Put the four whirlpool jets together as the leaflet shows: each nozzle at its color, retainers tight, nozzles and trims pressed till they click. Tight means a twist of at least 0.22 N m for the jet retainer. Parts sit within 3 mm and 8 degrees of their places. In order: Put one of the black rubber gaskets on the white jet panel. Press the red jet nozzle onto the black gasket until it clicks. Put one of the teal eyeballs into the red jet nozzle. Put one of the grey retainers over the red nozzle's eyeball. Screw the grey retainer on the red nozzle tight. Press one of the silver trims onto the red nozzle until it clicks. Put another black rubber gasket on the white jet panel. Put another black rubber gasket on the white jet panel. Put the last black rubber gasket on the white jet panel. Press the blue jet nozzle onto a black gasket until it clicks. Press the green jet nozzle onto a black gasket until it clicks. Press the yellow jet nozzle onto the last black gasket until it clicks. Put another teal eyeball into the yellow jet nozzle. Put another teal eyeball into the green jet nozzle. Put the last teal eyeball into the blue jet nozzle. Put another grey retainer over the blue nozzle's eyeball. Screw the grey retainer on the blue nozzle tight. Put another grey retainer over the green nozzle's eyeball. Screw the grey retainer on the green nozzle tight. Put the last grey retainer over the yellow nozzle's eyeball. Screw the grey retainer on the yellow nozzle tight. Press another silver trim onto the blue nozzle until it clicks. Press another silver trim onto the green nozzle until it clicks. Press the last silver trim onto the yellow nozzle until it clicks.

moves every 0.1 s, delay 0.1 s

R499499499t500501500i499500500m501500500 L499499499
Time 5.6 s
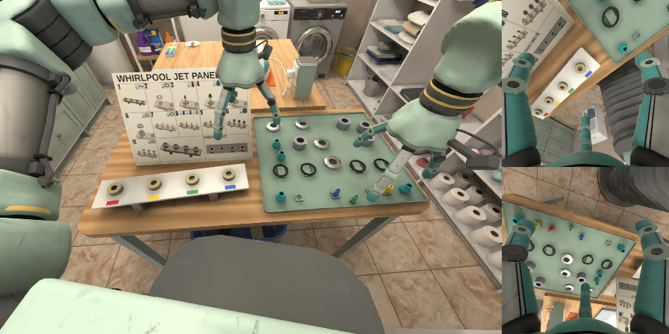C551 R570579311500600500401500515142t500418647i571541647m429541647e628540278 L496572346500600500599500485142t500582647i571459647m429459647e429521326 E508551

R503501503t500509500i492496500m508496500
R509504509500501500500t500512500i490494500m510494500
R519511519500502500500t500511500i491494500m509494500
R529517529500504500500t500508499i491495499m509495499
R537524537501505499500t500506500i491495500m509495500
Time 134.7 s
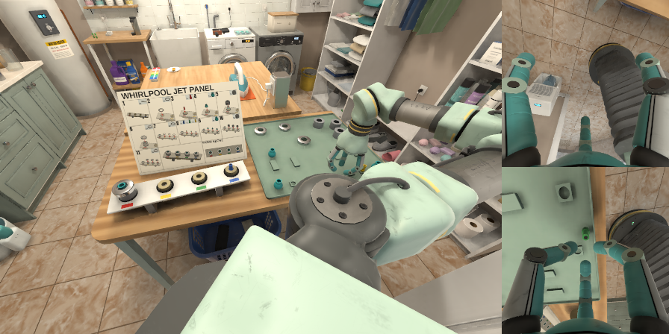C545 R580619367500600500458500409028t500478646i519511646m481511646e611549304 L390574268500600500551500586142t500582647i571459647m429459647e383524199 E441545

hold
hold
hold
R500507498
R500515498e500513502
R500522498
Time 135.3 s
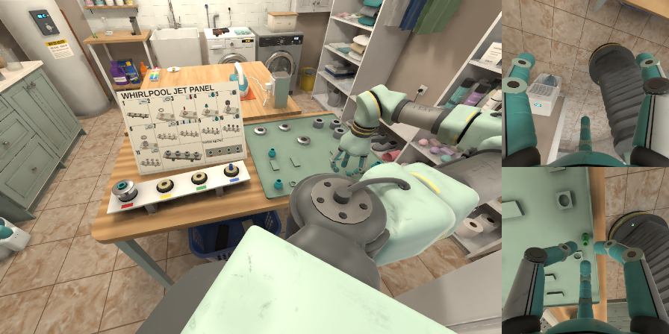C545 R581621366500600500458500409028t500478646i519511646m481511646e612549304 L390574268500600500551500586142t500582647i571459647m429459647e383524199 E441545

R500522499t500504500i497498500m503498500
R500518499t500505500i496498500m504497500
R500511499t500505500i496498500
R500506498t500505500i496498500m504497500
R500503498t500505500i496497500m504498500
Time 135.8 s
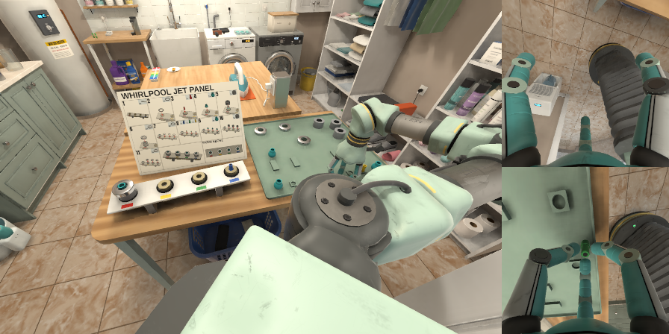C545 R581629366500600500458500409018t500484647i515509646m485508647e611555305 L390574268500600500551500586142t500582647i571459647m429459647e383524199 E441545

Rt500505500i496497500m504498500
Rt500505500i496497500m505498500
Rt500501500i498499500m505497500
Rt500503498i495498497m504497497
Rt500509495i488493493m511494493
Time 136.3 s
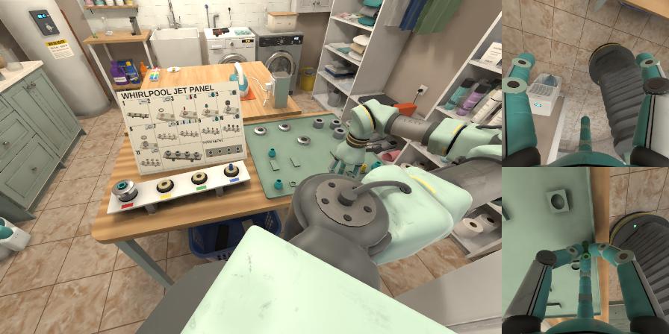C545 R581629366500600500458500409010t500488647i512507647m489506648e612555305 L390574268500600500551500586142t500582647i571459647m429459647e383524199 E441545

Rt500515492i482490488m517491488
R501494499t500515492i482489488m518490488
R500484499
R494472498
R483461498e498483505
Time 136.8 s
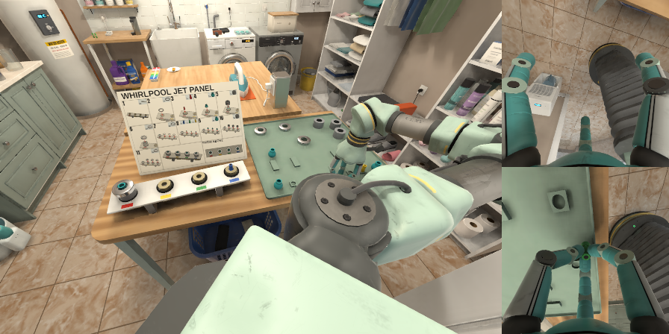C545 R581627366500600500458500409007t500489646i511506646m489506646e611554304 L390574268500600500551500586142t500582647i571459647m429459647e383524199 E441545

R467459497e495484513
R451465496e491490523
R439472495e488495531
R433478494e484499538
R431480494e479501544
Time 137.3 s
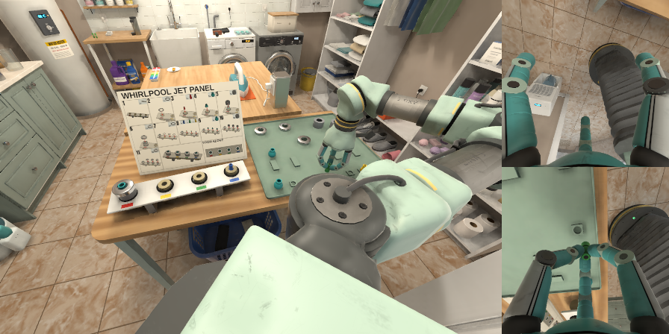C545 R564614366500600500458500409007t500489646i511506646m489506646e610549310 L390574268500600500551500586142t500582647i571459647m429459647e383524199 E441545

R430481493e476502547
R430482493e470504551
R430483493
R430484494
R430484494
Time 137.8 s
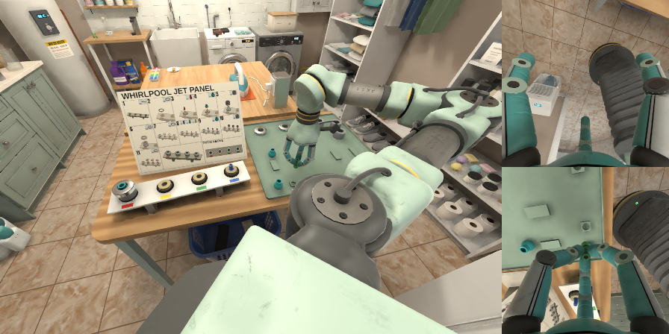C545 R533606363501600500458500409007t500489646i511506646m489506646e596550333 L390574268500600500551500586142t500582647i571459647m429459647e383524199 E441545

R429485494
R429485493
R429487493
R429489493
R429493493
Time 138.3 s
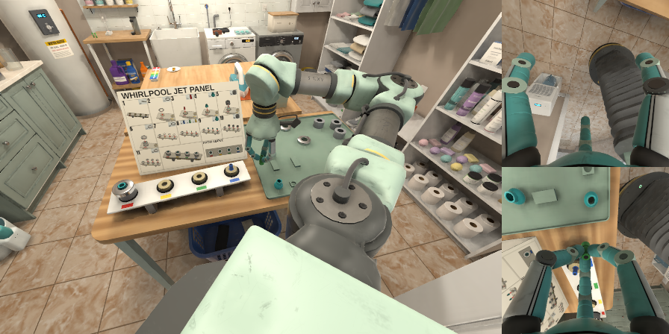C545 R507601362501600500458500409007t500489646i511506646m489506646e579551350 L391574268500600500551500586142t500582647i571459647m429459647e383524198 E441545

R429498493
R428501493
R428504493e425504523 Le500501501
R431508493
R436515493
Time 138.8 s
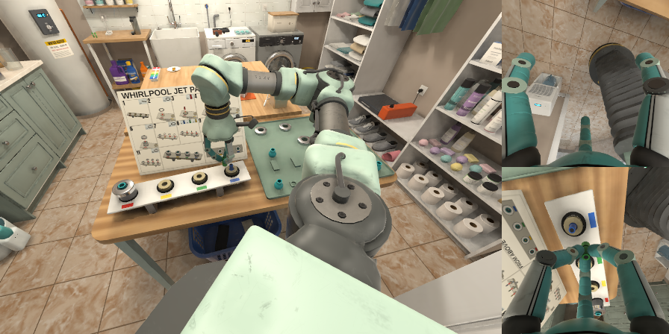C545 R478602360501600500458500409007t500489646i510506646m490506646e550553364 L391574268500600500551500586142t500582647i571459647m429459647e384523198 E441545

R446519494
R460520495i484488489m518491489
R474514497
R487508497
R495502498
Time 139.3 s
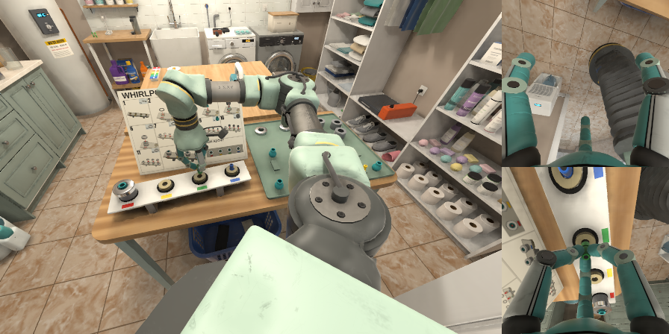C545 R460609358501600500458500409007t500489646i511506646m490506646e530556368 L391574268500600500551500586142t500582647i571459647m429459647e384523198 E441545

hold
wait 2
R500499499
R500501499
R500503499
R500505498
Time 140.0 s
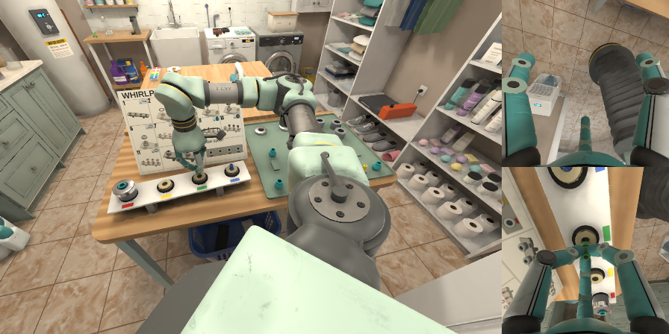C545 R459610358500600500458500409007t500489646i511506646m490506646e528557368 L391574268500600500551500586142t500582647i571459647m429459647e384523198 E441545

R500506498
R500506498
R500506499
R501506499
R501506499
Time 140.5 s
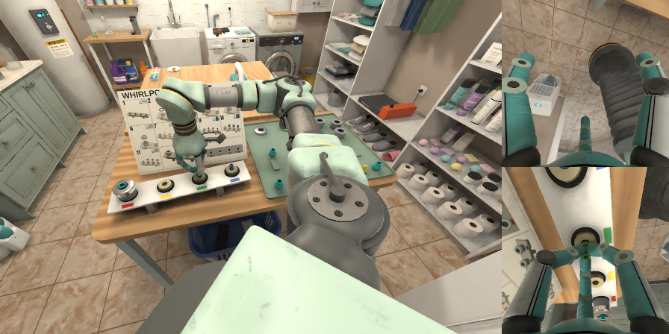C545 R458613358500600500458500409007t500489646i511506646m490506646e528558368 L391574268500600500551500586142t500582647i571459647m429459647e384523198 E441545

R501506499
R500508499i483490489m516491490
R500507499
R500506498
hold
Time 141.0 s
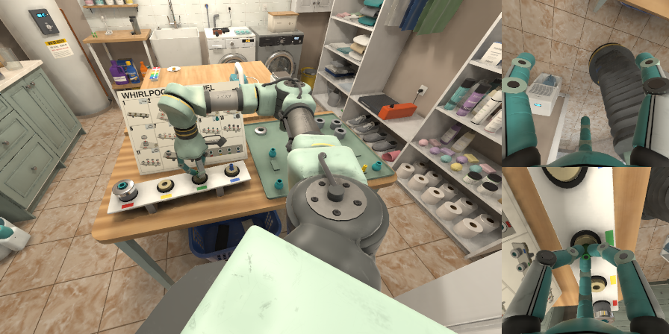C545 R459616358500600500458500409007t500489646i511506646m490506646e528560367 L391574268500600500551500586142t500582647i571459647m429459647e384523198 E441545

hold
R500499499
R500497499
hold
hold
hold
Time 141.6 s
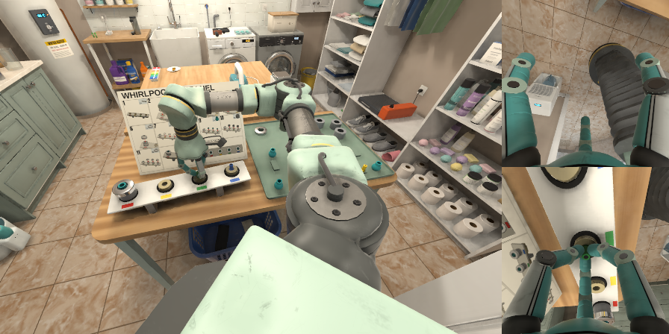C545 R459616358500600500458500409007t500489646i511506646m490506646e528560367 L391574268500600500551500586142t500582647i571459647m429459647e384523198 E441545

R500497498
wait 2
Rt500508496i491495495m508495495
R500498498t500501500i499500500m501500500
R500499499t500499500i501501500m499501500
Rt500497500i502501500m498501500
Rt500497499i503502499m497502499
R500499498t500493500i505503500m494503500
R500498498i505504500
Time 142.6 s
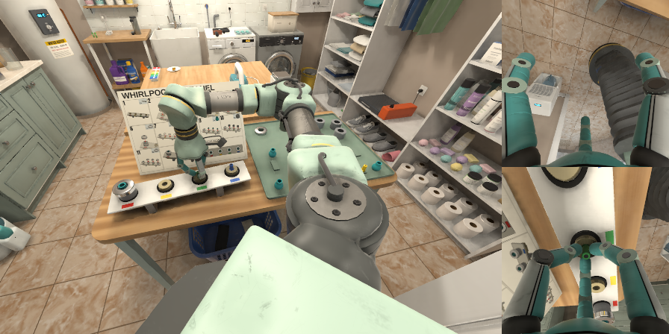C545 R458616359500600500458500409015t500485646i514508646m487507646e528560367 L391574268500600500551500586142t500582647i571459647m429459647e384523198 E441545

R501496498i503502500
R501488499t500497500i502502500m497502500
R504479499
R518472501t500498500
R535471503
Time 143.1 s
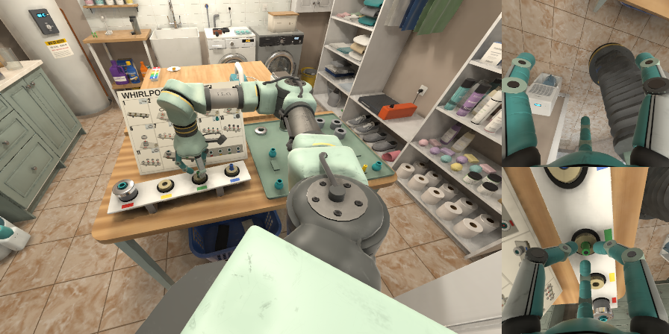C545 R460611359500600500458500409028t500478647i519511646m481511646e530558367 L391574268500600500551500586142t500582647i571459647m429459647e384523198 E441545

R553478506
R564486508
R570492508
R571495508
R571496508
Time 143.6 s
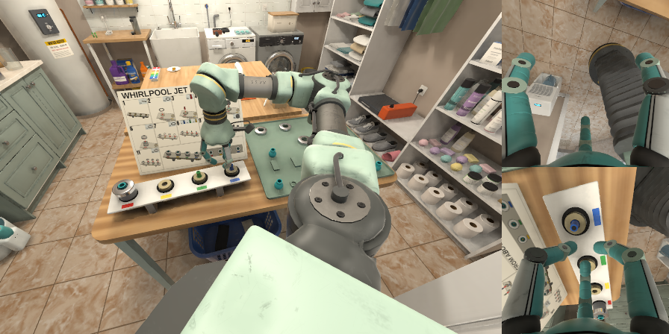C545 R481606362500600500458500409028t500478647i519511646m481511646e548554365 L391574268500600500551500586142t500582647i571459647m429459647e384523198 E441545

R571497508
R572499509
R572501508
R572503508e557493459
R572504508e553494456
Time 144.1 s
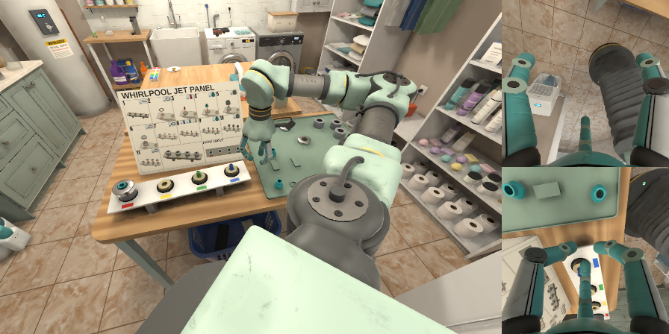C545 R510606366500600500458500409028t500478647i519511646m481511646e576550352 L391574268500600500551500586142t500582647i571459647m429459647e383524198 E441545

R572505509e548496455
R571505509
R571506508
R572507508
R572507508
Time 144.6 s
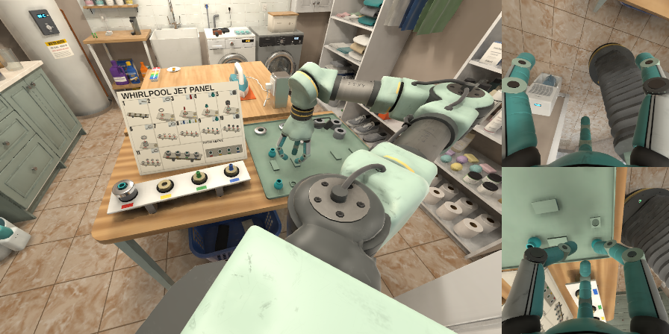C545 R539609370500600500458500409028t500478647i519511646m481511646e596548333 L390574268500600500551500586142t500582647i571459647m429459647e383524198 E441545

R572507508e524496461
R571508509
R571509509
R571509509
R572509508
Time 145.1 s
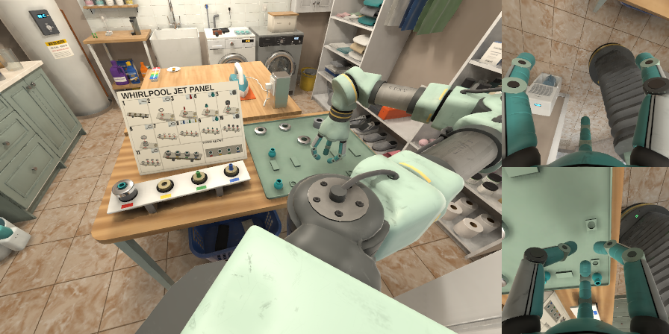C545 R567612374500600500458500409028t500478647i519511646m481511646e606546317 L390574268500600500551500586142t500582647i571459647m429459647e383524199 E441545

R572510508e508502482
R571511508
R568511508
R564511507
R553508506
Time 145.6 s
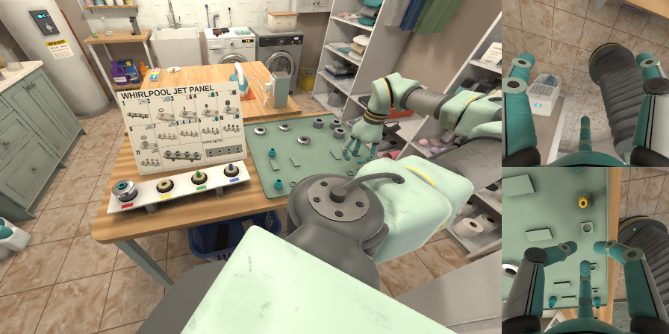C545 R596617378500600500458500409028t500478647i519511646m481511646e609546310 L390574268500600500551500586142t500582647i571459647m429459647e383524199 E441545

R539506504
R523503502
R511500500
hold
hold
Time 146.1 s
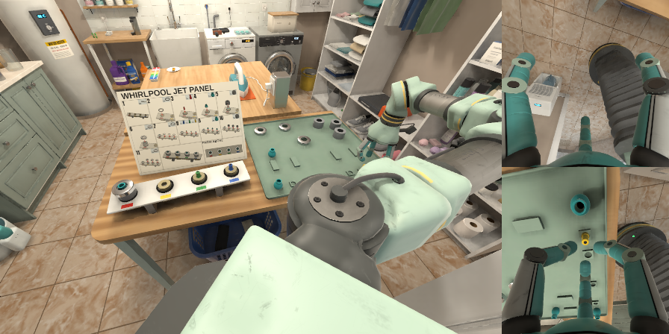C545 R608620379500600500458500409028t500478647i519511646m481511646e609547310 L390574268500600500551500586142t500582647i571459647m429459647e383524199 E441545

hold
R500508499
R500516499e500515502
R500523499e500519502
R500523499t500505500i497498501m503499501
R501518499m503498501
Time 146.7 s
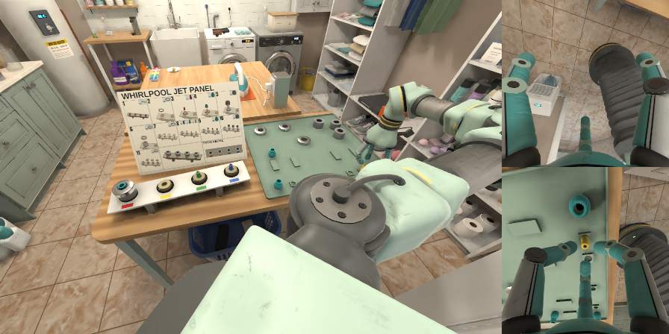C545 R609624379500600500458500409028t500478647i519511646m481511646e609550310 L390574268500600500551500586142t500582647i571459647m429459647e383524199 E441545

R500512499t500505500i496497500m504498500
R500506499t500505500i495497500m505497500
R500503499t500505500i495497500m505497500
Rt500505500i495497500m505497500
Rt500505500i495497500m505497500
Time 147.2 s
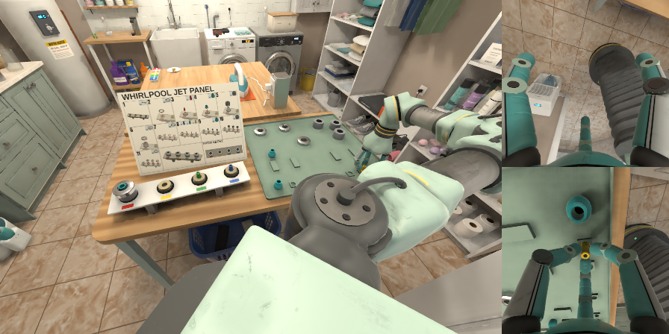C545 R609630379500600500458500409014t500486647i513508647m487508647e609554311 L390575268500600500551500586142t500582647i571459647m429459647e383524198 E441545

Rt500501500i498499500
Rt500506497i492495495m508495495
Rt500511493i485491490m514492490
Rt500516491i480489486m519489486
hold
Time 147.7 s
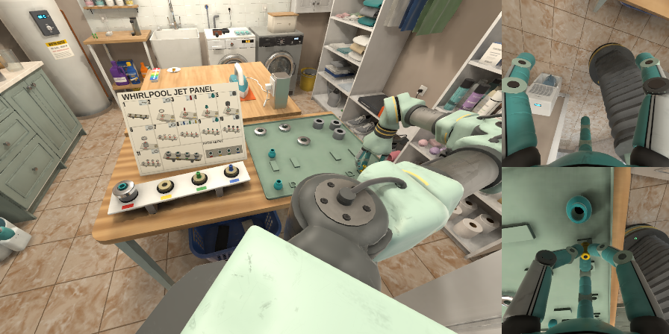C545 R609631379500600500458500409008t500489647i511506647m489506647e609554311 L390575268500600500551500586142t500582647i571459647m429459647e383524199 E441545

R500497498t500514492m518490488
R500489498
R499478498
R492465497
R481457495
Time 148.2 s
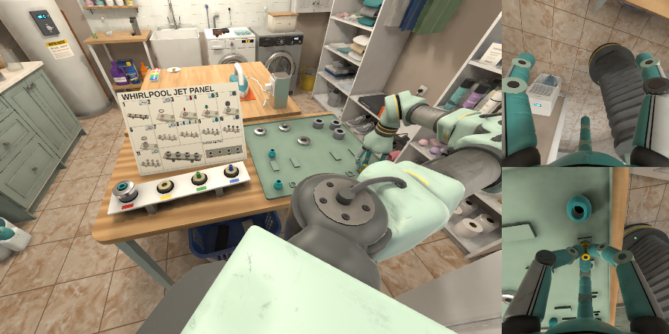C545 R608628379500600500458500409007t500489646i510506646m490506646e609553310 L390575268500600500551500586142t500582647i571459647m429459647e383524198 E441545

R464461492
R448470490e499486499
R437479488e498495503
R433484487
R432485487
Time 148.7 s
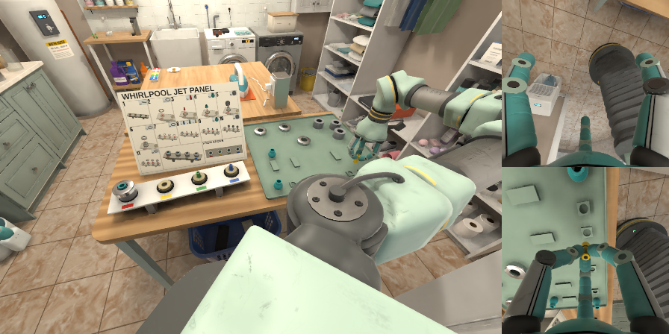C545 R594614377501600500458500409007t500489646i510506646m490506646e609544309 L390574268500600500551500586142t500582647i571459647m429459647e383524199 E441545

R431486487
R431487486
R431487486e488502526
R431488486e485505531
R431488487e481506536
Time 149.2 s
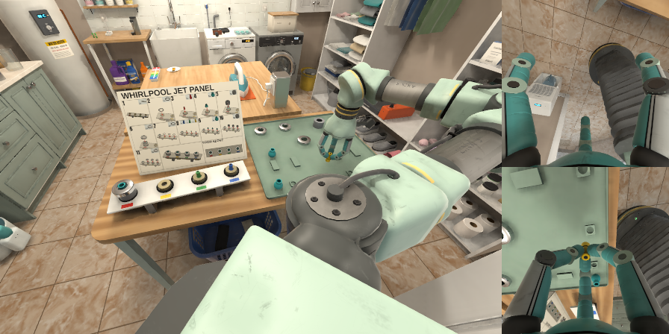C545 R566609372501600500458501409007t500489646i510506646m490506646e607543315 L390574268500600500551500586142t500582647i571459647m429459647e383524199 E441545

R431488487e476507541
R431488486e472509544
R430489486
R430489486
R430489486
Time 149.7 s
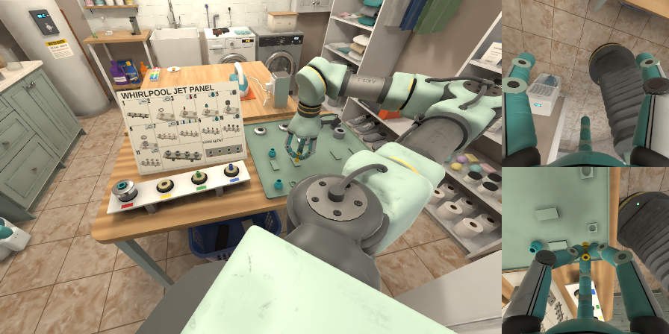C545 R537605368501600500458501409007t500489646i510506646m490506646e597546331 L390574268500600500551500586142t500582647i571459647m429459647e383524199 E441545

R431490486
R431490487
R431491486
R430493486
R430495486
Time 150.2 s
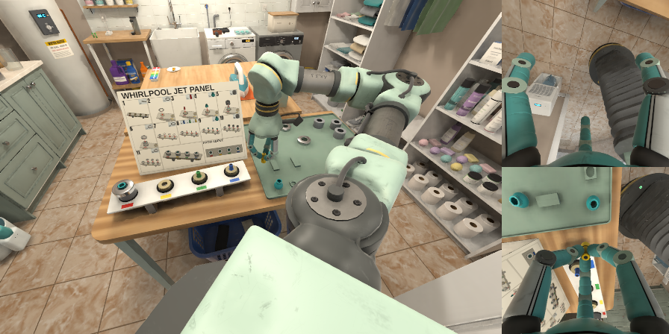C545 R509601363501600500458500409007t500489646i510506646m490506646e578549351 L390574268500600500551500586142t500582647i571459647m429459647e383524198 E441545

R430497486
R430499486
R430500486e424510523
R430501486e423508517
R430501486e425505512
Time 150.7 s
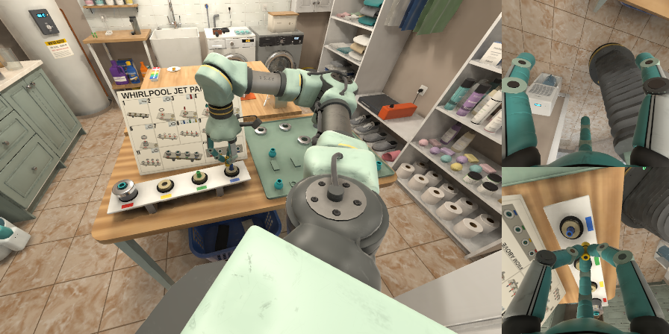C545 R480601358500600500458500409007t500489646i510506646m490506646e549555364 L391574268500600500551500586142t500582647i571459647m429459647e384523198 E441545

R430502486
R430504486
R431507487
R435513487
R441517488
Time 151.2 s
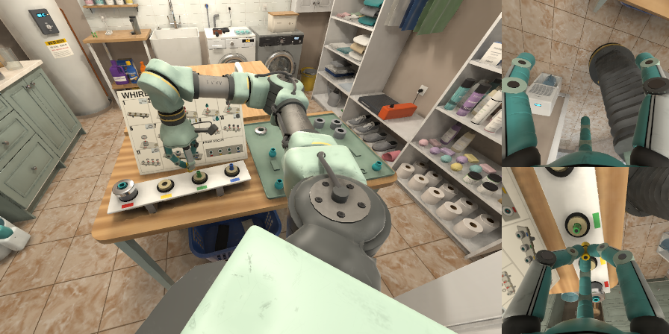C545 R452602353501600500458500409007t500489646i510506646m490506646e519556367 L391574268500600500551500586142t500582647i571459647m429459647e384523198 E441545

R453518490
R466514492
R481508495
hold
R498500498
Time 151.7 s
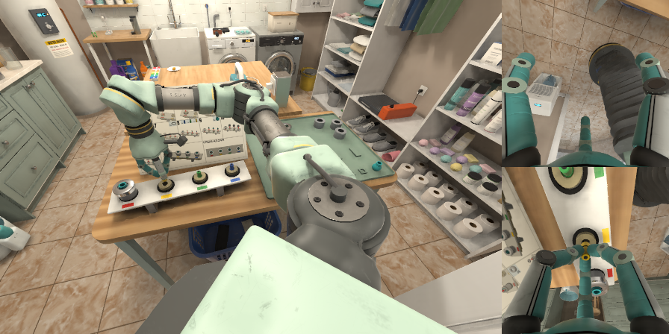C545 R434609350501600500458500409007t500489646i510506646m490506646e502560364 L391574268500600500551500586142t500582647i571459647m429459647e384523198 E441545

hold
hold
hold
R500500499
R501501499
R501503499
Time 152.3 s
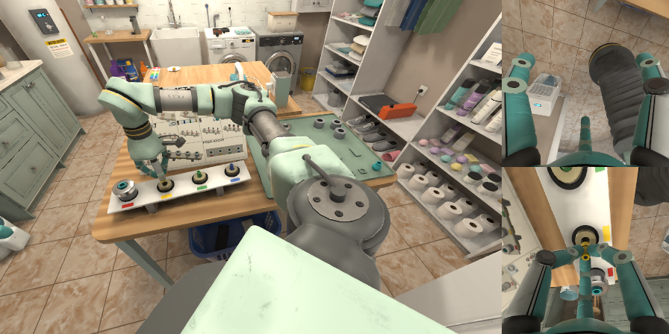C545 R433609350500600500458500409007t500489646i510506646m490506646e501561364 L391574268500600500551500586142t500582647i571459647m429459647e384523198 E441545

R501505499
R501506499
R500506499
R500506499
R500506498
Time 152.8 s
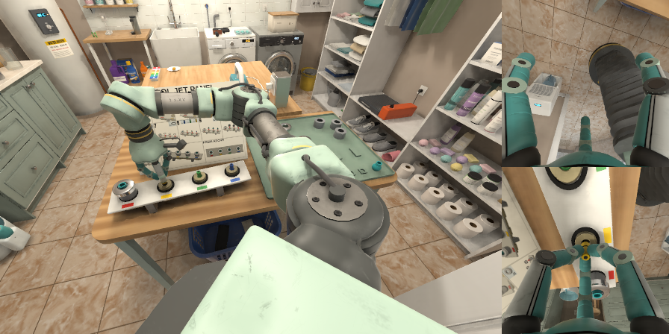C545 R433612350500600500458500409007t500489646i510506646m490506646e501562364 L391574268500600500551500586142t500582647i571459647m429459647e384523198 E441545

R501506498
R501506498
R501508499
R500508499
R500506499
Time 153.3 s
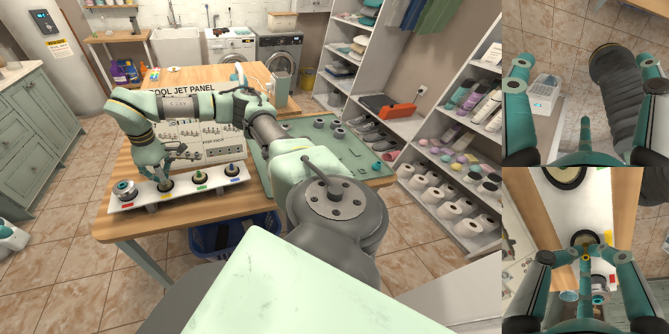C545 R433615350500600500458500409007t500489646i510506646m490506646e501564364 L391574268500600500551500586142t500582647i571459647m429459647e384523199 E441545

R500504499
hold
R500500499
R500497499
hold
